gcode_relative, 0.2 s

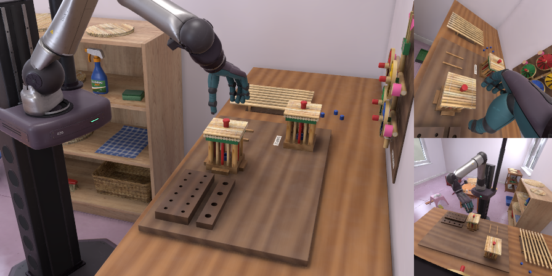R 551 225 238, 1 4 -100, -2 100 4, 73, tips 15 3 124, 21 91 125, 4 90 125, -12 91 122, -27 91 109. Base. Camera 1224 -633 684, -58 68 -45, 76 65 0

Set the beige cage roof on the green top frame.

M2
